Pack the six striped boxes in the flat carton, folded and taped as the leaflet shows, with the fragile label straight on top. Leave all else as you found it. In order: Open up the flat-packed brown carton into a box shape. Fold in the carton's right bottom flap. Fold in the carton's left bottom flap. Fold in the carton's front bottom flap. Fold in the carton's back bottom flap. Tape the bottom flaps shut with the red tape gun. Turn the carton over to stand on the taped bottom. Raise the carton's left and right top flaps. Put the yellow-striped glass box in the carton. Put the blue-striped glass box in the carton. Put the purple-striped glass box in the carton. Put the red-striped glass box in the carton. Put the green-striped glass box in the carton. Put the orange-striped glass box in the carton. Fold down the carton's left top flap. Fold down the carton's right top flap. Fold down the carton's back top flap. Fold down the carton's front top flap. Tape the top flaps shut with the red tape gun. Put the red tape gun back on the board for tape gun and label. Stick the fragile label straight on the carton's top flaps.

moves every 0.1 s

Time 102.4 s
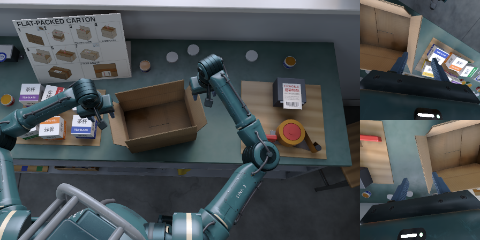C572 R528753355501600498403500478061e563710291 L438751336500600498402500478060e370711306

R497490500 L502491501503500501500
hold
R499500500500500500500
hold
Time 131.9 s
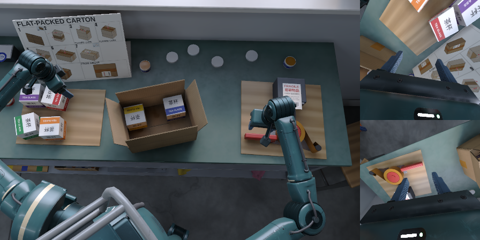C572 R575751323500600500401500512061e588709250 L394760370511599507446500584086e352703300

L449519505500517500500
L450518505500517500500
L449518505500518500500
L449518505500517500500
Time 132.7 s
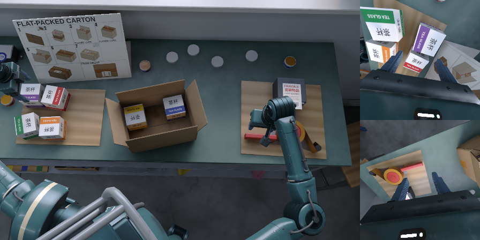C572 R575751323500600500401500512061e588709249 L352776374514599501492501600086e353707301

L478507503501508500500
L489503502
L496501500
hold
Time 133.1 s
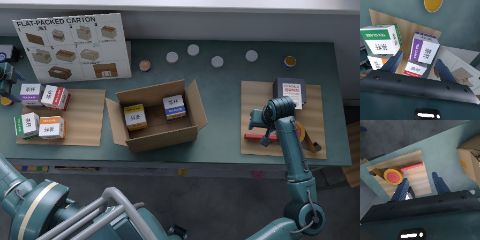C572 R575751323500600500401500512061e588709250 L345778375514599500499500600086e355709303

L500500500
L500501501500500500514
L500503501
L500507502
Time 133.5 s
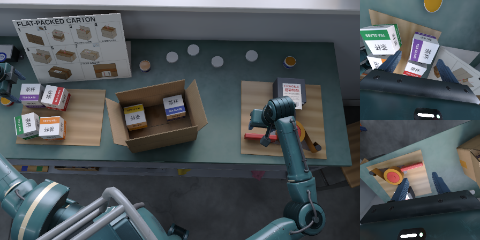C572 R575751323500600500401500512061e588709250 L345778375514599500499500600092e356709303

L500512504
L500517506500501500500
L500520506
L500521504
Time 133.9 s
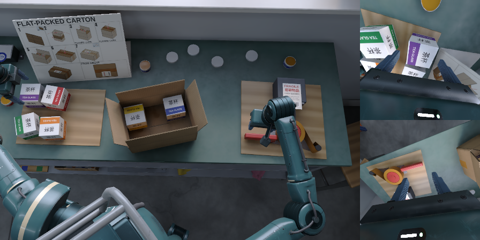C572 R575751323500600500401500512061e588709250 L345784377514599500500500600100e360713307

L500518502
L500516501
L500512500
L500508500
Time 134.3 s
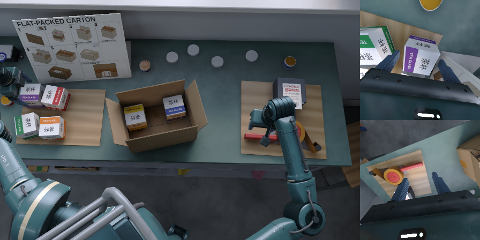C572 R575751323500600500401500512061e588709250 L345792377514599500500500600100e364717310

hold
hold
hold
L500500500500500500497
hold
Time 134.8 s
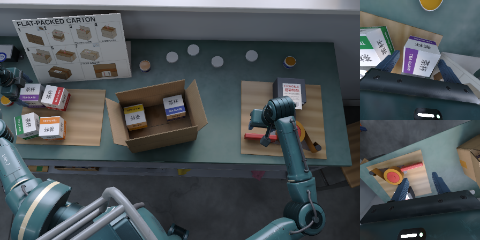C572 R575751323500600500401500512061e588709250 L345793377514599500500500600099e365717311

L500500500500500500497
L500500500500500500497
hold
L500500500500500500497
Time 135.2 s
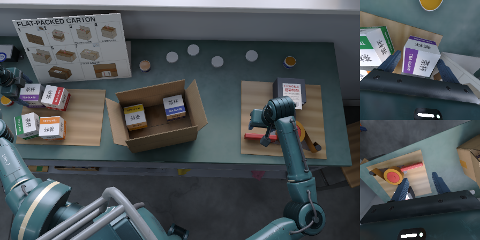C572 R575751323500600500401500512061e588709250 L345793377514599500500500600094e365717311

hold
L500500500500500500497
hold
L500500500500500500497
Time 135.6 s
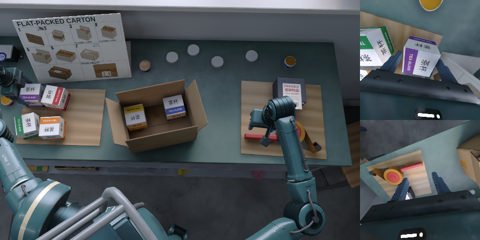C572 R575751323500600500401500512061e588709250 L345793377514599500500500600088e365717311

hold
L500500500500500500497
hold
L500500500500500500497
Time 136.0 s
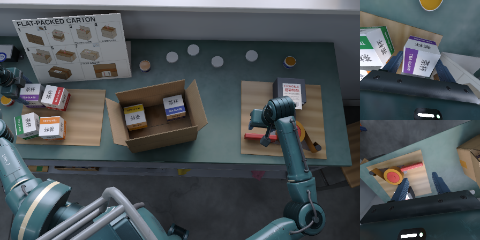C572 R575751323500600500401500512061e588709250 L345793377514599500500500600082e365717311

hold
L500500500500500500497
hold
L500500500500500500497
L500496500
L500489500
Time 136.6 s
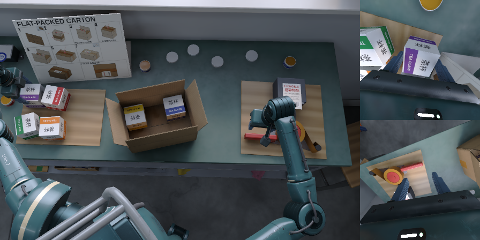C572 R575751323500600500401500512061e588709250 L345792377514599500500500600079e364717310

L500476500e488483494
L500462500
L504455499500498500500
L510454498500496500500
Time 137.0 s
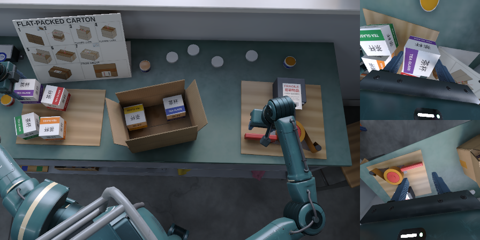C572 R575751323500600500401500512061e588709250 L346778377514599500499500600079e358709306

L520459496500493500500
L531467494500488500500
L540473492500485500500
L546477491500483500500
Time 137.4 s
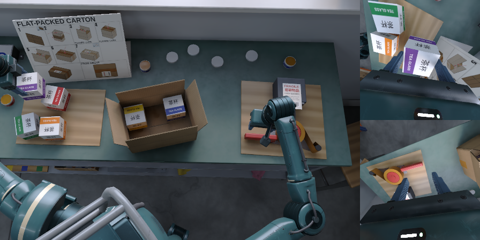C572 R575751323500600500401500512061e588709250 L358763375513599503483500599079e351703299

L548478491500482500500
L549477491500482500500
L548478490500482499500
L549478490500482499500
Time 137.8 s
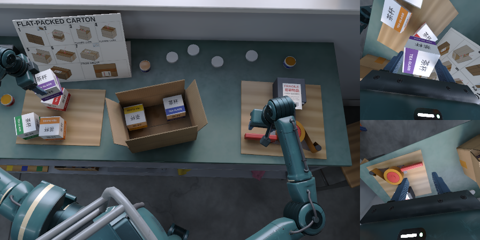C572 R575751323500600500401500512061e588709250 L379753371512599506458499591079e349702296

L548478491500482500500
L549477491500481500500e507495512
L548477491500481500500e510494514
Re500499501 L548478491500482500500e513494516
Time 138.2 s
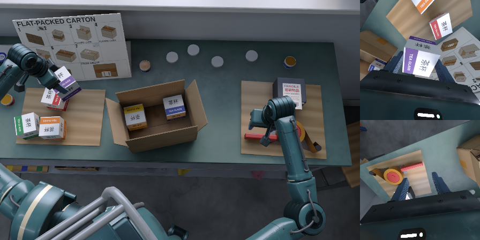C572 R575751323500600500401500512061e588709249 L399744367510599509435499576079e352700300

L547481491500482500500
L548484490500481499500
L548489490500481499500
L549494490500481500500
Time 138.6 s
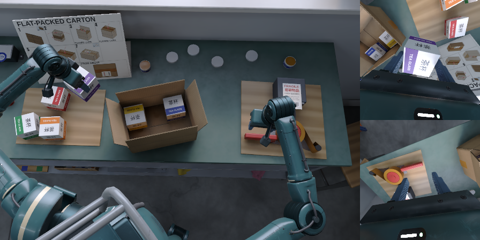C572 R575751323500600500401500512061e588709249 L420737363508599512417500556079e360698309

L548498491500482500500e526495522
L549499491501482500500
L549499490501481500500
L548500489501481500500
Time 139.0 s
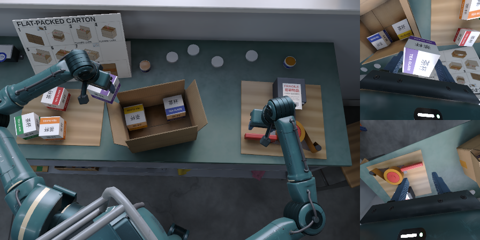C572 R575751323500600500401500512061e588709250 L441737359504599513405499532079e373697319

L548500489500481500500
L548500490500481499500
L549499490501481499500e543494516
L549499490501481500500e547493514
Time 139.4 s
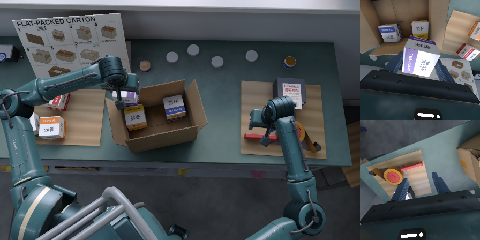C572 R575751323500600500401500512061e588709250 L462737354500599514400500504079e390695327

L546502490501483500500e544495510
L541509491501485500500
L531517494500488499500
L519527496500492499500
